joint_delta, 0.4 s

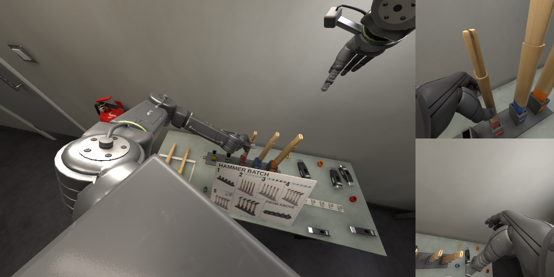R joints 117 16 -96 86 81 -81 71, 569 6 627, 0 0 -100, 100 0 0, 81, tips 13 -10 103, 18 89 104, 3 90 105, -11 90 102, -24 88 86. L joints 58 42 -99 100 8 -51 129, 530 116 215, 18 -44 -88, -91 -41 2, 17, tips 11 -19 104, 13 -58 105, 5 -38 53, -8 -36 47, -18 -36 43. Torso joints 896. Base. Head 39 55. Camera 111 46 834, 44 36 -82, 63 -78 0

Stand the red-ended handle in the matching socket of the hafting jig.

R500500500500500500501500 L505554497550495501500505t501504500i500495500m500500501r500500501l500500501 B500500500
